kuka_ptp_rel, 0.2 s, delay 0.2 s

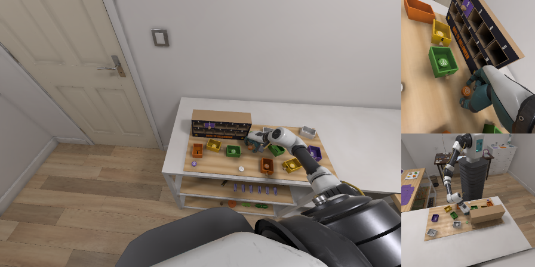R joints 1 44 64 -104 44 129, 428 -435 23, 0 0 -100, 96 28 0, 24, tips 15 20 124, 15 74 125, 6 44 74, -10 40 66, -21 39 59. Torso joints 449. Base. Camera 62 -30 745, 59 -19 -78, -31 -95 0

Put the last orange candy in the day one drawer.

GRIP(6.8)
SET_thumb({thumb_x 0.0, thumb_y 4.5, thumb_z 0.0})
SET_index({index_x 0.0, index_y -5.5, index_z 0.0})
